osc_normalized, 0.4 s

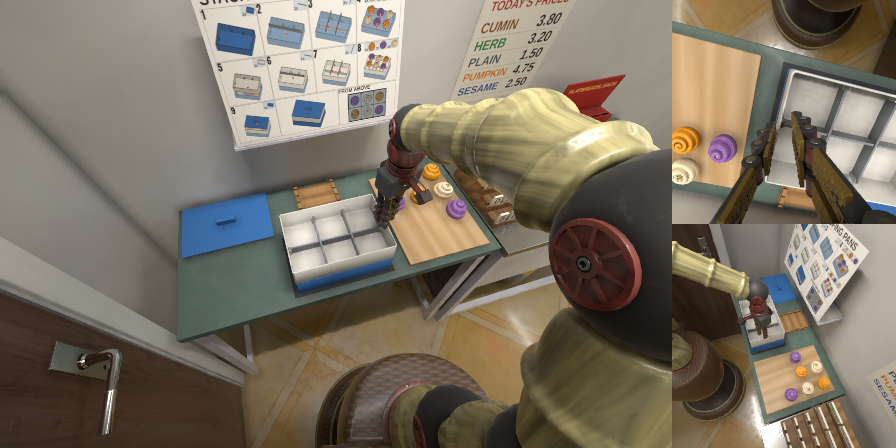R 489 44 170, 3 2 -100, -52 86 0, 20. Base. Camera 47 190 771, 57 -2 -82, -3 -100 0

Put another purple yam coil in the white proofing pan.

[0.267, -0.577, -0.155, -0.006, 0.052, 0.517, -0.06, 0.000, 0.000, 0.000]
